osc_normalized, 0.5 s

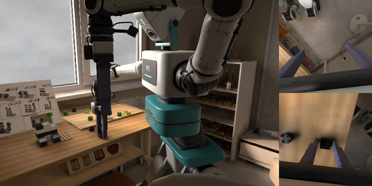R 337 -210 19, 0 0 -100, -46 89 0, 44. L 355 260 316, 0 0 -100, 0 100 0, 128. Base. Camera 393 811 467, -24 -95 -22, -97 25 0

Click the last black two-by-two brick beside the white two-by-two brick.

[0.000, -0.001, -0.002, 0.000, 0.000, 0.000, 1.00, 0.000, 0.000, 0.000, 0.000, 0.000, 0.000, -1.00, 0.000, 0.000, 0.000]
